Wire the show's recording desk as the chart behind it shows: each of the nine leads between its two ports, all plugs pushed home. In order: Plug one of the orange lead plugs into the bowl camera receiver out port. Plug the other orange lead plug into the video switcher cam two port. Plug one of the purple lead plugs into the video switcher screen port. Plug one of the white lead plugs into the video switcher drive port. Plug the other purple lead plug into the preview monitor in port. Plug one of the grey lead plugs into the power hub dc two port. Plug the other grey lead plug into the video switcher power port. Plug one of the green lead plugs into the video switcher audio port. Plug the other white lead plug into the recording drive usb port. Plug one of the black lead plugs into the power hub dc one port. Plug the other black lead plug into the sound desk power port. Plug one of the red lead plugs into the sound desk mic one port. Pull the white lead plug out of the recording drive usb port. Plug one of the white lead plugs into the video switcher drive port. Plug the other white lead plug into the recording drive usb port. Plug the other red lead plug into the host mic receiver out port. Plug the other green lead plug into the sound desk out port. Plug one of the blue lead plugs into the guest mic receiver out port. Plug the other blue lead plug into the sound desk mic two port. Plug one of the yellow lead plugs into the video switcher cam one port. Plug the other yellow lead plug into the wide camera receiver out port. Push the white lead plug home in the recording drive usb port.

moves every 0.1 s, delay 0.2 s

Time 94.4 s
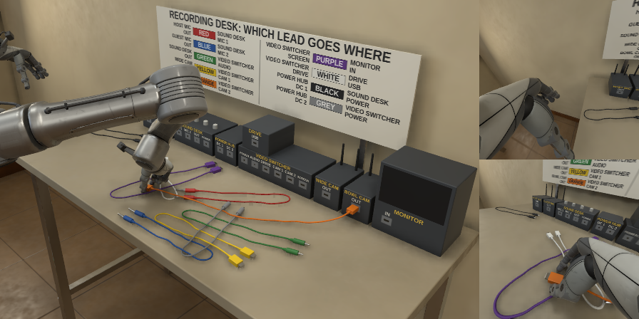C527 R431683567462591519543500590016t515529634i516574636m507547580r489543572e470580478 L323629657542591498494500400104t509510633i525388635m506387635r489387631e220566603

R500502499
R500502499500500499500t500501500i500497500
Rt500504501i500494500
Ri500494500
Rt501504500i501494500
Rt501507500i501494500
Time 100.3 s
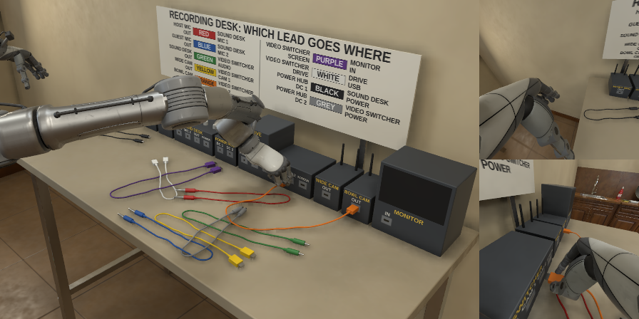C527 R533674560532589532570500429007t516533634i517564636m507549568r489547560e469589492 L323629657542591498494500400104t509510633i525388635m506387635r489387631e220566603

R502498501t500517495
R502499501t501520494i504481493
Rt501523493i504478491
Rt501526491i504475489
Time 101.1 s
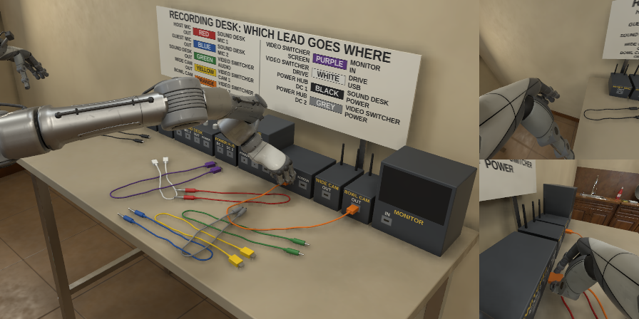C527 R535674561532589532570500429007t516533634i519564636m507549568r489547560e468590493 L323629657542591498494500400104t509510633i525388635m506387635r489387631e220566603

R502501502503500497500t503533487i506469485
R503501502503500497500t503533487
R504501504t503533487
R505500505t503533487
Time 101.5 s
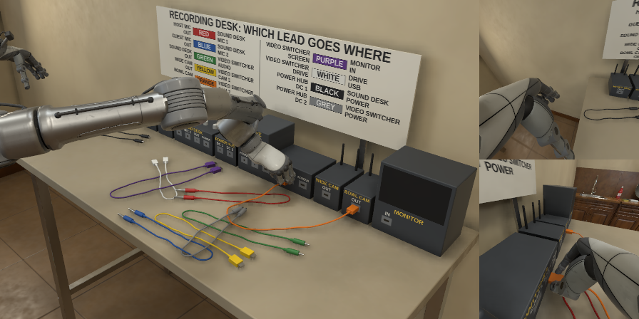C527 R535674561534588534570500429007t516533634i517563636m507549568r489547560e468590493 L323628657542591498494500400104t509510633i525388635m506387635r489387631e220566603

R504500504t503533487
R502499502501500499500t503533487
Rt503533487
R501499501t502533487
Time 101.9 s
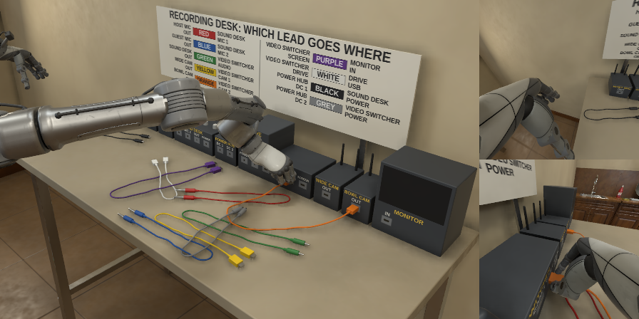C527 R536675562535587534570500429007t516533634i517563636m507549568r489547560e468591494 L323629657542591498494500400104t509510633i525388635m506387635r489387631e220566603

Rt502533487
R501499501t502533487
Rt502533487
Rt502533487
Rt501525492i504476490
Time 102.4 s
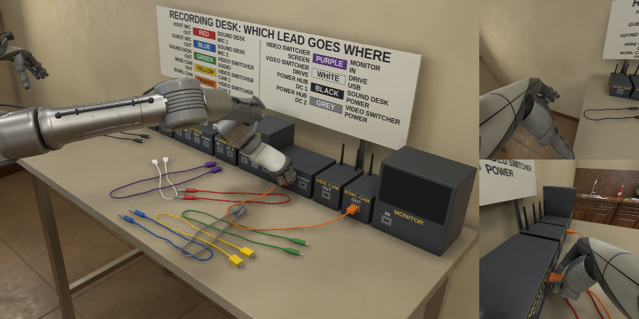C527 R535675562536587535570500429007t516533634i517563636m507549568r489547560e468591494 L323628657542591498494500400104t509510633i525388635m506387635r489387631e220566603

Rt500509498i501491497
R501499501t500499500i499500500
Ri497501500
Rt500500499i499501500
Rt500499500
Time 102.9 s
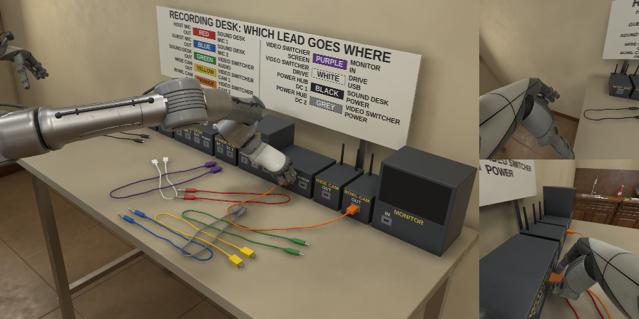C527 R536675562536587535570500429010t515531635i518566636m507549568r489547560e468591494 L323629657542591498494500400104t509510633i525388635m506387635r489387631e220566603

Rt500497500i499502499
Rt499495500i499507499m500499503r500499503
Rt500497500i499508499m500498505r500497506
Rt500500499i499504500m499499508r500497507
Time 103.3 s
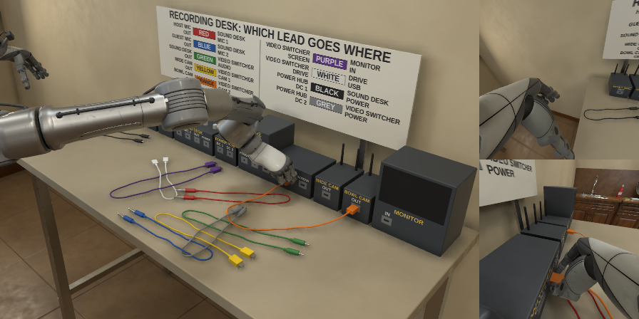C527 R536675562536587535570500429014t515528634i517569635m507548569r489546560e468591494 L323629657542591498494500400104t509510633i525388635m506387635r489387631e220566602

Rt500502500r500498507
R499499498m500501504r500500505
Rm500500502r500500504
R499499498m500500502
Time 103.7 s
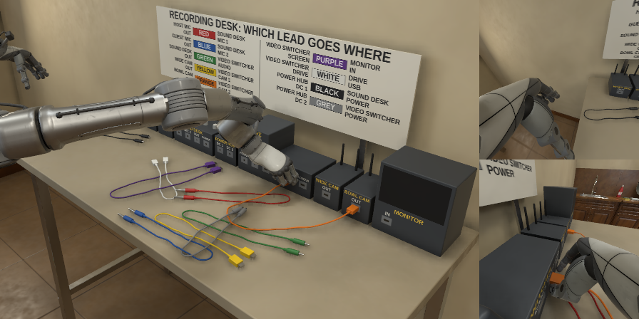C527 R536675562536587535570500429015t515528634i516574636m507547576r489543569e468591494 L323629657542591498494500400104t509510633i525388635m506387635r489387631e220566602

R499498498i500499500m500500502
R497491497m500500502
R495483494m500500502e500488495
R488476488m500500502e500479488
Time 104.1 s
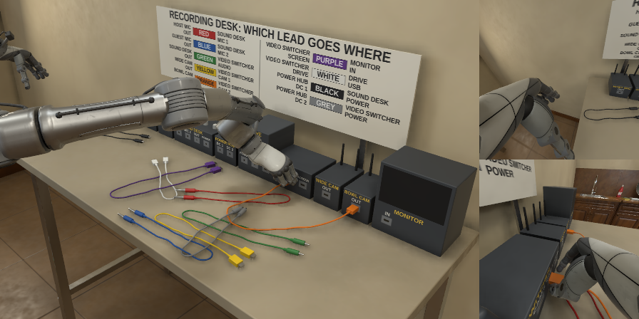C527 R535674562536587535570500429015t515529634i516573636m507547578r489543571e468590493 L323629657542591498494500400104t509510633i525388635m506387635r489387631e220566602

R479474484
R466477488499501501500
R456483495499502502500
R449488501499503502500
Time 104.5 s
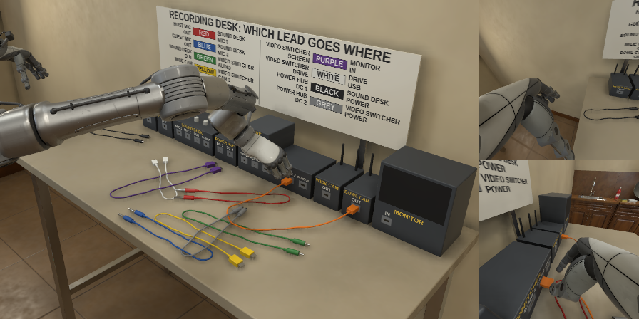C527 R527664557536587535570500428015t515529634i516573636m507547580r489543571e468580486 L323628657542591498494500400104t509510633i525388635m506387635r489387631e220566602

R446491505498504502500
R445493508498504502500
R446494511498504502500
R449497518498504502500
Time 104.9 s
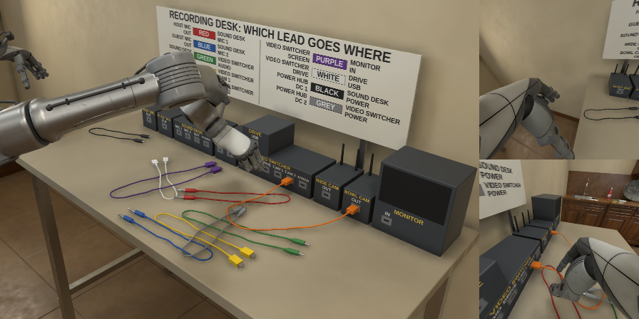C527 R505660559536588532566500425014t515529634i516573636m507547580r489543571e467574488 L323629657542591498494500400104t509510633i525388635m506387635r489387631e220566603

R453499527498504502500
R460503537498504502500
R467507543499504502500e482512552
R473510546499504502500
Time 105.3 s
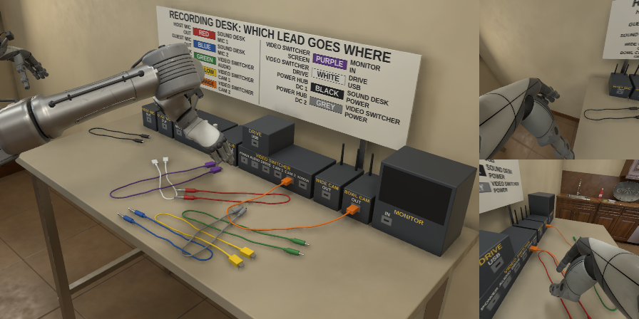C527 R486659569536589528562499421014t515529634i516573636m507547580r489543571e462575502 L323629657542591498494500400104t509510633i525388635m506387635r489387631e220566603

R477512545499503502500
R484518537500502501500
R492523526500502500500
R498523515
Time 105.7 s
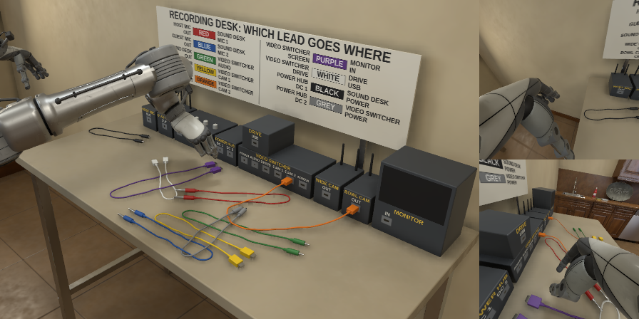C527 R476665588535590524558499418014t515529634i516573636m507547580r489543571e454582522 L323629658542591498494500400104t509510633i525388635m506387635r489387631e220567603

R501519507
R502514502
R501510500
R501505500
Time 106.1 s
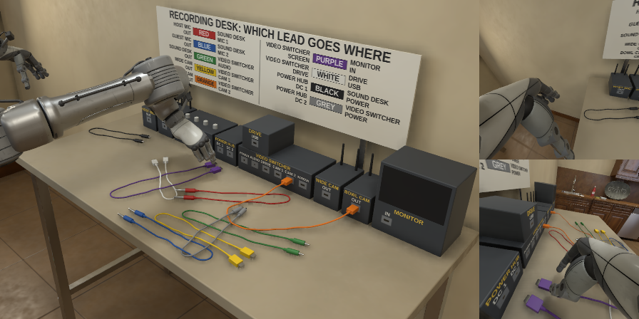C527 R476674592535591523557499418014t515529634i516573636m507547580r489543571e451589527 L323629657542591498494500400104t509510633i525388635m506387635r489387631e220566602

R501503499
hold
hold
hold
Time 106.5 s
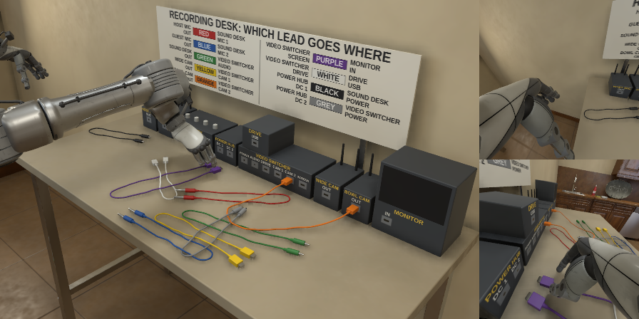C527 R476676593535590524557499418014t515529634i516573636m507547580r489543571e451591528 L323629657542591498494500400104t509510633i525388635m506387635r489387631e220566602

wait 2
R502505500501498501500t500499500i500501500
R505511501501496501500
R506514501500496501500
R506512502
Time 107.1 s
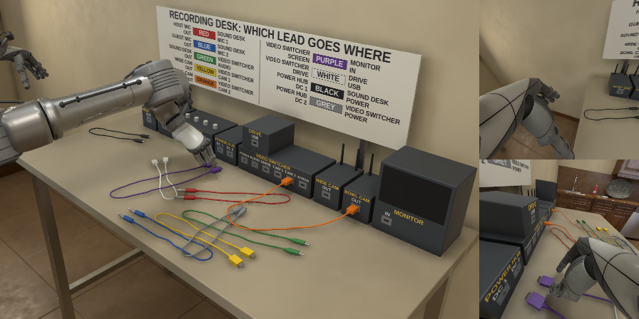C527 R477677593534591525559500419015t515528634i516573636m507547580r489543571e451592527 L323629657542591498494500400104t509510633i525388635m506387635r489387631e220566603

R504510502
R502508501
R502505500
hold
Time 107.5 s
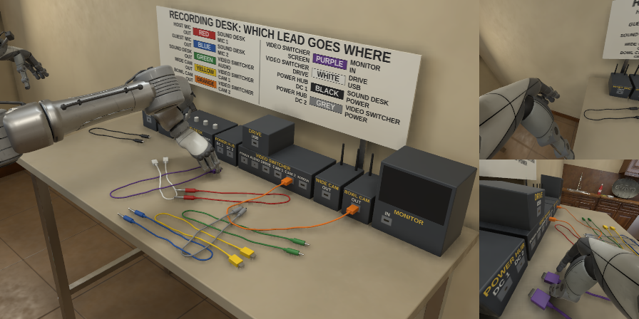C527 R479682594533591525561500420016t515528634i516574636m507547580r489543571e451595529 L323629658542591498494500400104t509510633i525388635m506387635r489387631e220566602

R501502499
hold
Rt500499500
hold
Rt500501500i500498500
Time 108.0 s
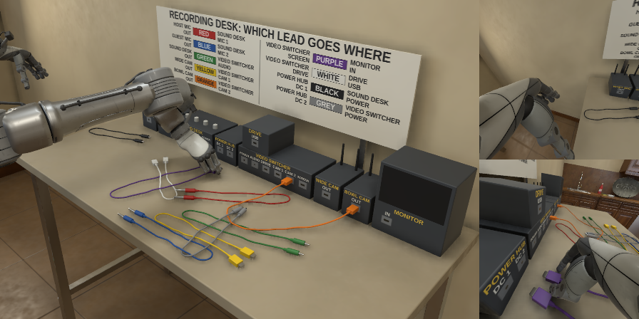C527 R479683595533591526561501421016t515528634i516574636m507547580r489543571e451596529 L323629657542591498494500400104t509510633i525388635m506387635r489387631e220567603

Rt500504500i500494500
hold
Rt501504500i501494500
Rt501505500i501494500
Ri501494500
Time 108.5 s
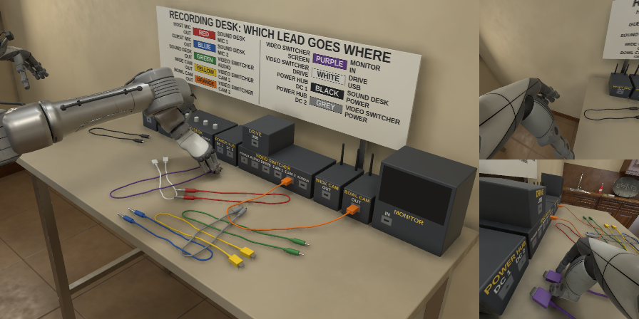C527 R479683595533591526561501421011t515530634i517568636m507547580r489543571e451596529 L323629657542591498494500400104t509510633i525388635m506387635r489387631e220567603

Rt500502500i500498500
Rt501512497i501488496m500500499r500500499
Rt502523492i503478490m500500496r500500497
Rt504532487i506470485
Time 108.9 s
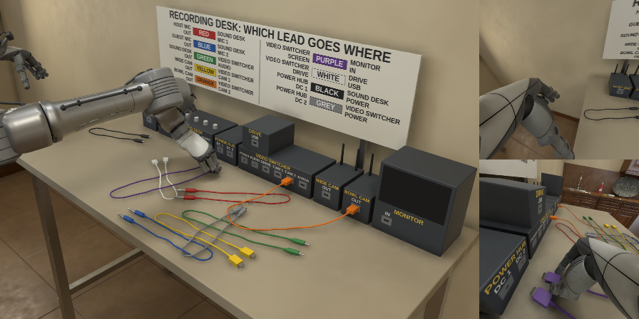C527 R479683595533591526561501421008t515531635i517564636m507547580r489543571e451596529 L323629657542591498494500400104t509510633i525388635m506387635r489387631e220567603

Rt503532487i505472486m500500496r500500497
Rt503532488m500500497r500500497
Rt503531488i505472487m500500497r500500497
Rt503531488m500500497r500500497
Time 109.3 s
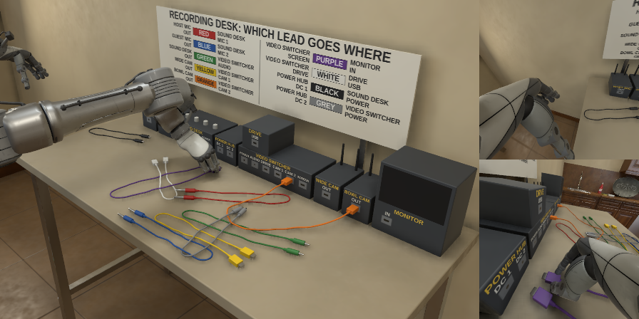C527 R479683595533591526561501421006t516532634i519563635m507547575r489543567e451596529 L323629657542591498494500400104t509510633i525388635m506387635r489387631e220567603

Rt504531488m500500497r500501497
Rt504531488m500500497r500501497
Rt504531488m500500497r500501497
R501496498t504531488m500500497r500501498
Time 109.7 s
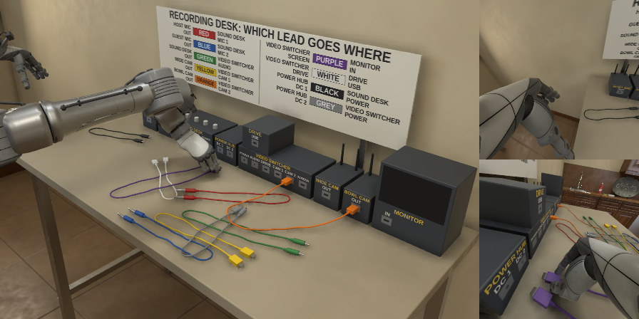C527 R479683595533591526561501421006t516532634i518563635m507547571r489544563e451596529 L323629657542591498494500400104t509510633i525388635m506387635r489387631e220567603

R501489498t504531488m500501498
R501477497t503527490i504475489m500501498r500502499
R501467495t502519494i503483493m500501498
R507465484t501515496i501487496r500501499
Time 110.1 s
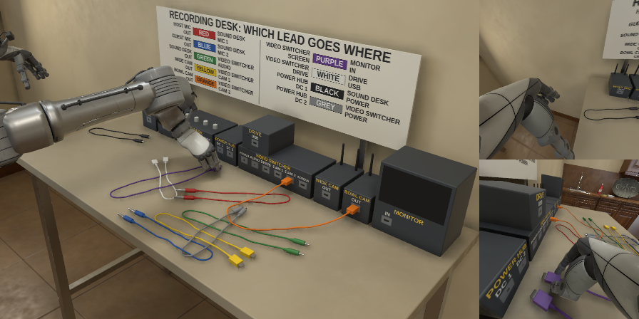C527 R480679595533591526561500421007t516532634i518563635m507548568r489545561e451593528 L323629658542591498494500400104t509510633i525388635m506387635r489387631e220567603

R516470470500499500500t502516496i501485495
R524475458t502520494i502482493
R527478453500499501500t503522493i504478491m500500501
R527479453t503525491i504475489
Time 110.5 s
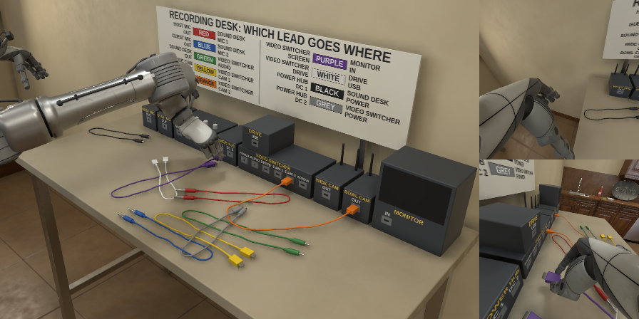C527 R485666584533591526562500421007t516533634i517564636m507548567r489546560e458582516 L323629657542591498494500400104t509510633i525388635m506387635r489387631e220566602

R526479453500499500500t503528489i504473487
R527482453t504531488i503470486
R531485453500499500500t504530488i500471485
R536492456t504531488i503471486
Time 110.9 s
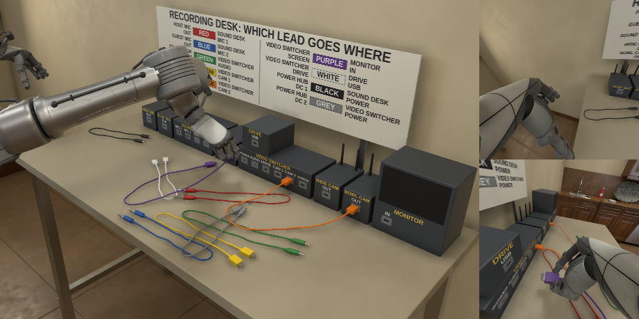C527 R497658565532591527563501422006t516533634i520563636m507548568r489546560e464574496 L323629657542591498494500400104t509510633i525388635m506387635r489387631e220566602

R540499459499499500500t505531487
R542508464499499500500t503523492i504478491e506505473
R544514468500499500500t502514496i502486495m500501499e505508479
R545519474500499500500t503517495i503483494
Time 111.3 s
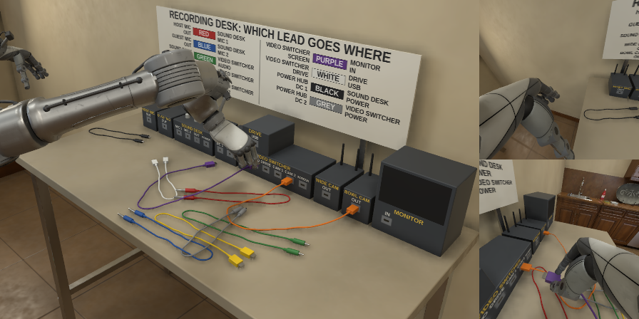C527 R513657549532591527564501423007t516533634i517564635m507548568r489546560e468573480 L323628657542591498494500400104t509510633i525388635m506387635r489387631e220566603

R543521480500499500500t503521493i504480492
R538523492t503524492i504477491m500499500
R529525506t503527490i504474488
R520522515t504529489i505471487
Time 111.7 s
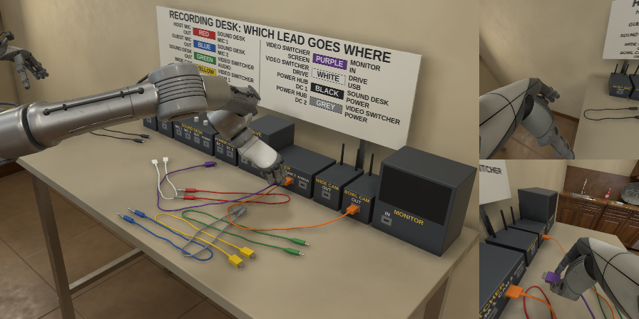C527 R531666541530591527565501424007t516533634i518564636m507549567r489546560e470580476 L323628657542591498494500400104t509510633i525388635m506387635r489387631e220566603

R514516516t504531488i506470486
R509510512t504531488
R506506508t504531488i506471486
R504503505t504531488
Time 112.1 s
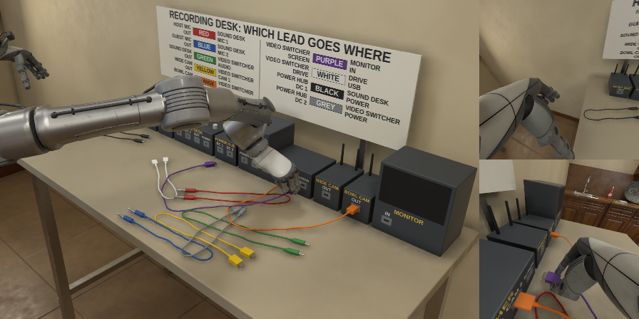C527 R538674547530591527565501424007t516533634i517563635m507548567r489546560e470588484 L323629658542591498494500400104t509510633i525388635m506387635r489387631e220566603

R503501504t503523492i504478491
Rt502514496i502486495m500501500
Rt502514496
Ri502486495
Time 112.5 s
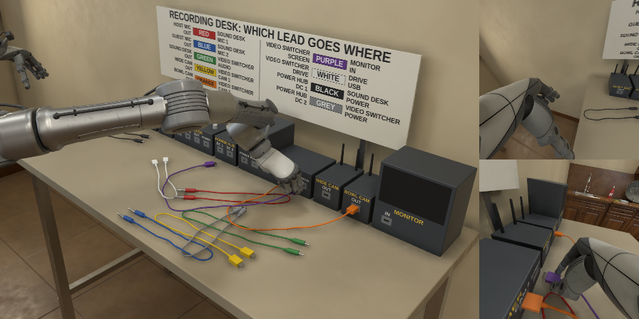C527 R539675548531591527565501424007t516533634i517564635m507549567r489546560e470589487 L323629657542591498494500400104t509510633i525388635m506387635r489387631e220566602

Rt502515496
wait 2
R501499501500498500500
R503498503500496499500
R503498503500495499500
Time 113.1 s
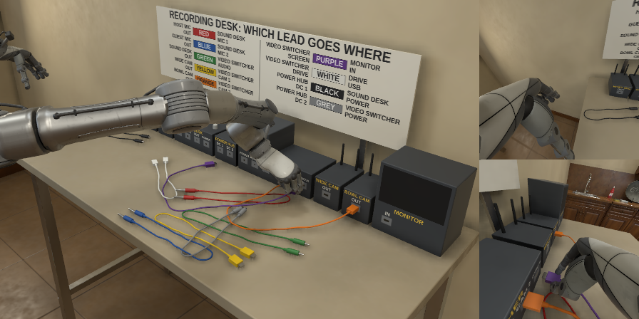C527 R539675549531591528566501425008t516532634i517564636m507549567r489546560e470589487 L323629657542591498494500400104t509510633i525388635m506387635r489387631e220566603

R503497503500496499500
R504498503500497500500
R505498504
R503499503
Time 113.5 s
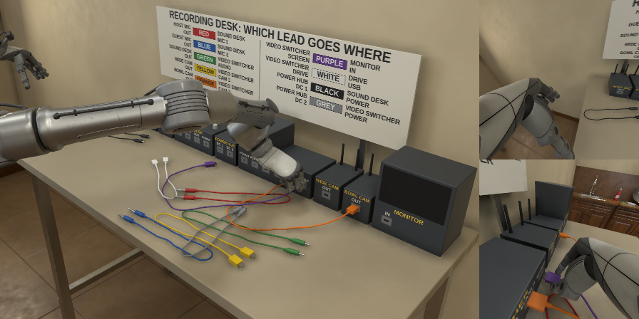C527 R541674551530591529570500429008t516532634i517564636m507549567r489546560e470590487 L323629657542591498494500400104t509510633i525388635m506387635r489387631e220566603

R502499502
R501500501t502518495i503483494
Rt502521493i503480492
Rt503524492i504477491
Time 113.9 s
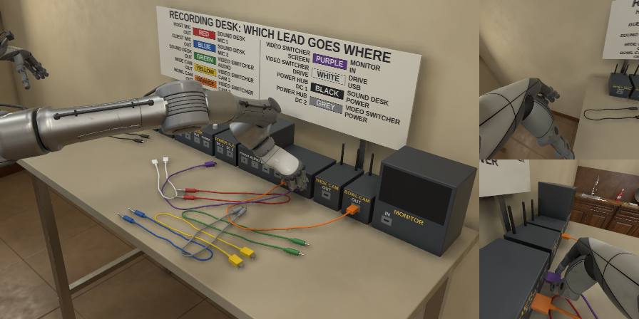C527 R542674552530591529570500429008t516532634i517564636m507549567r489546560e470590488 L323628657542591498494500400104t509510633i525388635m506387635r489387631e220566603

Rt503527490i505474489
Rt503530489i505472487
R502500501501500499500t504531488i506470486
R503500503502500498500t504530488
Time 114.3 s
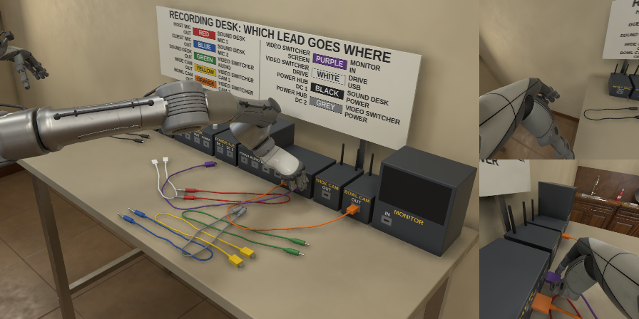C527 R542674552530591529570500429007t516533634i517564636m507549567r489546560e470590488 L323629657542591498494500400104t509510633i525388635m506387635r489387631e220566603

R504500505502500498500t503530488
R505500505t503530488
R504500504t503530488
R503500503t503530488
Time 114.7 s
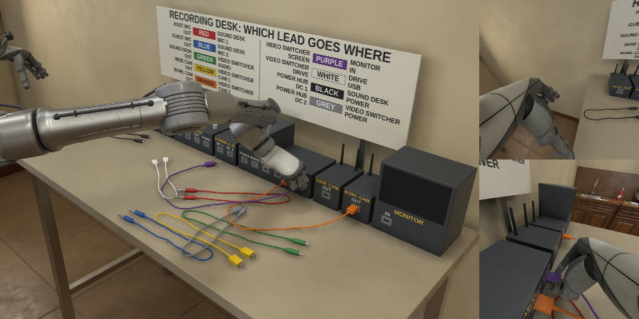C527 R543674553531590530570500429007t516533634i517564635m507549567r489546560e469591489 L323628657542591498494500400104t509510633i525388635m506387635r489387631e220566603

R503500502t503530488
R502500501t503530488
R501500501t503530488
Rt503530488
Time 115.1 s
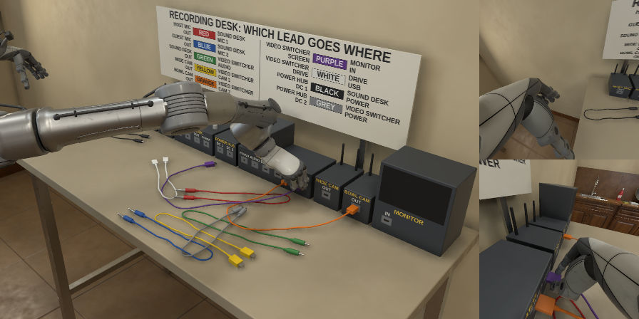C527 R543674553531590531570500429007t516533634i517564635m507549567r489546560e469591489 L323628657542591498494500400104t509510633i525388635m506387635r489387631e220566603

Rt503530488
Rt503530488
Rt503530488
Rt501516495i503484494
R501499501t500500499i500499500
Rt500499500i500501500
hold
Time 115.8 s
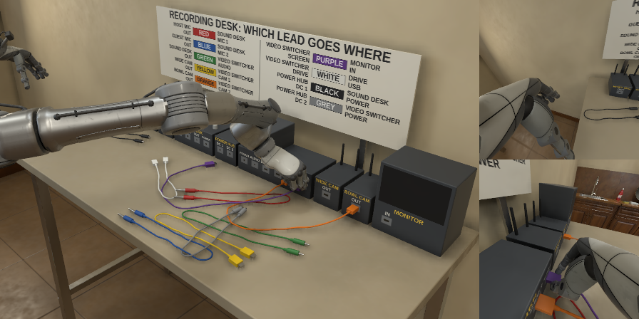C527 R543674553531590531570500429008t516532634i517565636m507549567r489546560e469591489 L323628657542591498494500400104t509510633i525388635m506387635r489387631e220566603

Rt500500501i500500499
Rt500499500i500500499
R499499498t499496500i499504500m500500501r500500501
Ri499507500m500500502r500498505
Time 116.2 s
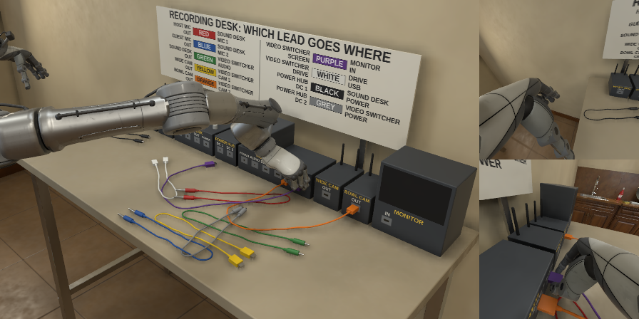C527 R544675554531590531570500429011t515531634i517567635m507549567r489546560e469591490 L323629657542591498494500400104t509510633i525388635m506387635r489387631e220566603

Rt500498500i500506500m500498505r500497507
Rt500501500i500502500m499499506r500497507
Rm499499509r500499506
R499499498
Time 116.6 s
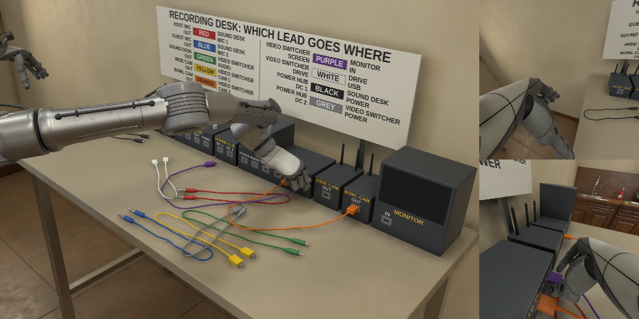C527 R544675553531590531570500429016t515528634i516573635m507548572r489543567e469591489 L323629657542591498494500400104t509510633i525388635m506387635r489387631e220566602

Rm500500505
R499499498r500500501
R498495497m500500502
R496487496
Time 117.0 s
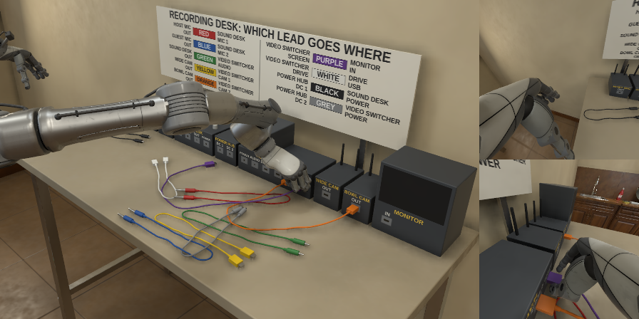C527 R543675553531590531570500429015t515529634i516573636m507547579r489543571e469591489 L323629657542591498494500400104t509510633i525388635m506387635r489387631e220566602

R491478492
R483473486
R472475488500496500500
R460482499500491501500
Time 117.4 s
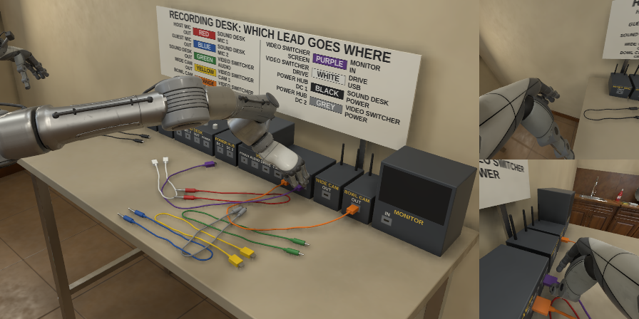C527 R540667550532590531570500429015t515529634i516573636m507547580r489543571e470584483 L323629657542591498494500400104t509510633i525388635m506387635r489387631e220566602

R452488510500487501500
R448492517500485501500e497484495
R447494519499485501500e496485500
R447495519499484501500e497489501
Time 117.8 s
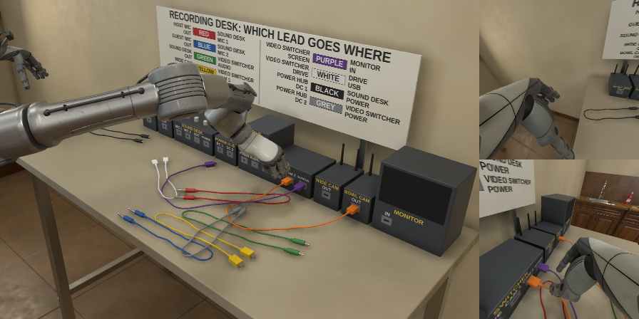C527 R521661553526590536581500441015t515529634i516573636m507547580r489543571e469576476 L323628657542591498494500400104t509510633i525388635m506387635r489387631e220566603

R447495519500484501500e497491503
R447494518500485501500
R451494517500486501500
R457495516500487501500
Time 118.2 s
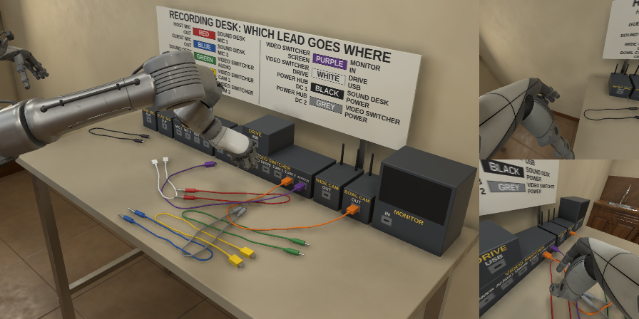C527 R499659561518590540592500460015t515529634i516573636m507547580r489543571e467571477 L323629657542591498494500400104t509510633i525388635m506387635r489387631e220566603

R465497513500489501500
R473497509500492501500
R481497506500494500500
R487498503500496500500
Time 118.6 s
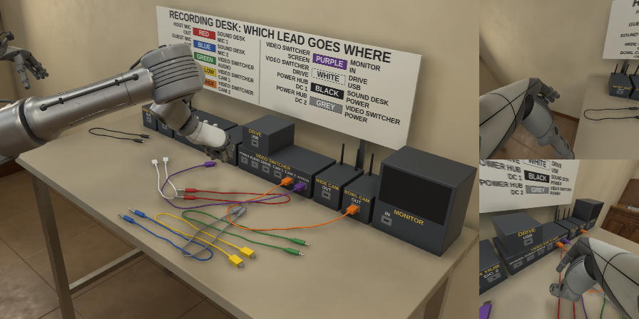C527 R484658567511590542597500475015t515529634i516573636m507547580r489543571e467569479 L323629657542591498494500400104t509510633i525388635m506387635r489387631e220566603

R492499502500497500500
R495499501
R497499500
hold
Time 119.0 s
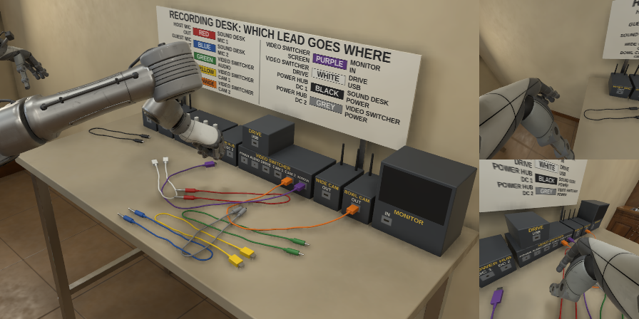C527 R480657569509590542598499479015t515529634i516573636m507547580r489543571e466569480 L323629657542591498494500400104t509510633i525388635m506387635r489387631e220566603

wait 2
Rt500499500i500501500
Rt498491502i499511502
Rt496477502i499525502
Rt495471500i500534499
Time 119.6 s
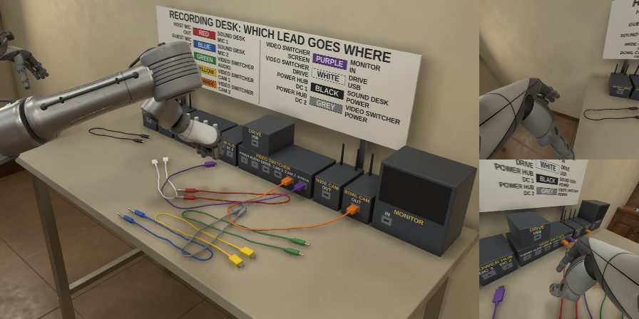C527 R479657569509590542598500479018t515527635i516576636m507547580r489543571e466569481 L323629657542591498494500400104t509510633i525388635m506387635r489387631e220566603

Rt496471497i501525497
Ri501514497
hold
hold
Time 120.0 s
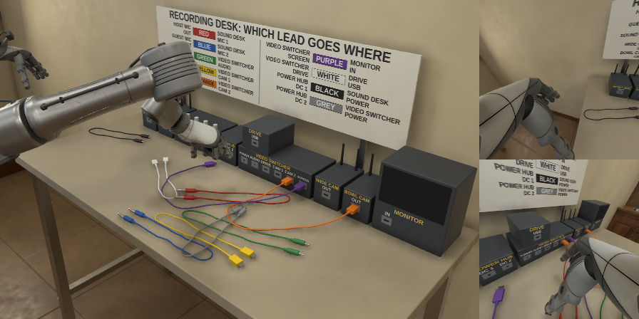C527 R479657569509590542598500479069t509493634i516609635m507547580r489543571e466569481 L323629657542591498494500400104t509510633i525388635m506387635r489387631e220566603

hold
R491501504500497500500t501504501i500495501
R482503511500494500500t501508501i500491501e498499514
R471505520500490500500t502510500i500489500
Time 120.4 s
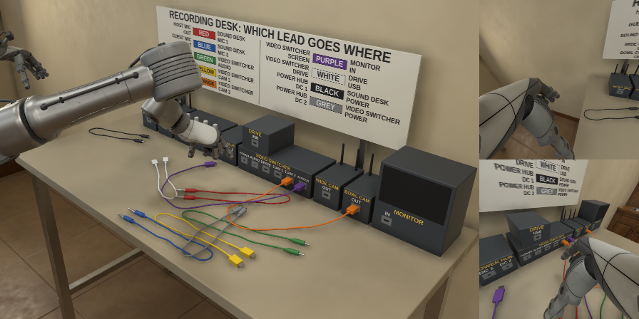C527 R478658570509590542598500481071t509491633i516610635m507547580r489543571e466569481 L323629657542591498494500400104t509510633i525388635m506387635r489387631e220566603

R462507526500487501500t502510500i500490500
R456508530500485501500t502509499i500490497
R455508531500484500500t502509496i500490494
R455508531500484500500t502510493i500490491e490505536
